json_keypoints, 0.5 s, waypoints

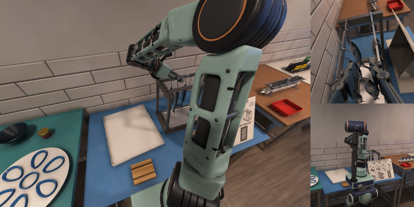R 490 -200 395, 12 -81 -57, -99 -13 -1, 29. Base. Head -19 44. Camera -1 107 742, 68 -24 -69, -33 -94 0
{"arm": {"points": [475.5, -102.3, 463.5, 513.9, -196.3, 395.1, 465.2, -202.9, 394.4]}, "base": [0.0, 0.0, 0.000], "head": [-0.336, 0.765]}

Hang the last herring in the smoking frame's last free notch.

{"arm": {"points": [439.7, -101.4, 430.7, 477.1, -195.9, 362.9, 431.8, -202.4, 362.5]}, "base": [-0.1, 0.0, 0.000]}
